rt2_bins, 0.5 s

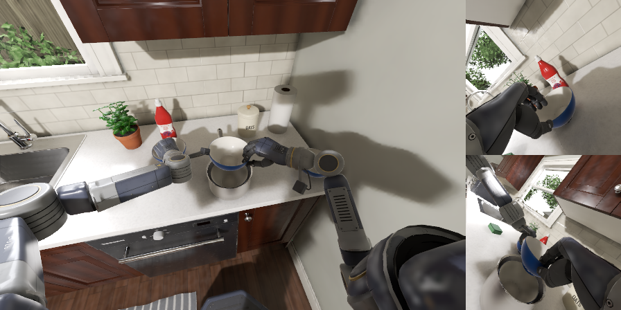R 482 -144 177, 40 47 -79, 52 60 61, 0, tips 16 41 122, 21 54 126, 5 55 125, -12 59 121, -27 50 109. L 655 125 100, 48 18 -86, -80 -30 -51, 31, tips 15 -24 124, 21 -70 126, 4 -70 125, -12 -71 122, -27 -73 109. Camera 114 -17 602, 69 -14 -71, -20 -98 0

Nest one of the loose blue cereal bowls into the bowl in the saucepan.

0 128 130 116 119 131 128 255 127 128 129 128 128 128 128 128 128 128 128 128 128 128 128 128 128 128 128 128 128 172 128 128 128 128 128 128 128 128 128 128 128 128 128 128 128
